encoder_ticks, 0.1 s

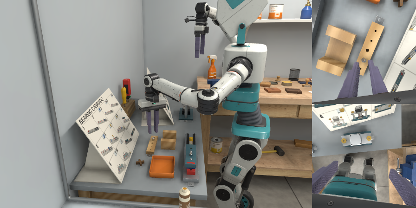R joints 140 20 -92 98 -41 98 -99, 302 -38 387, 0 0 -100, 0 -100 0, 128. L joints 45 71 -41 101 -102 99 -22, 423 430 71, 0 0 -100, 72 70 0, 22. Torso joints 385. Base. Camera -16 1461 623, 35 -87 -34, -93 -37 -2
3644,2273,1003,3158,1583,3164,918,128,2564,2854,1584,3198,886,3169,1793,22,385,0,0,2048

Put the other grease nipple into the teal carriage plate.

3643,2272,1003,3157,1583,3164,918,128,2560,2857,1585,3200,887,3162,1792,22,385,0,0,2048
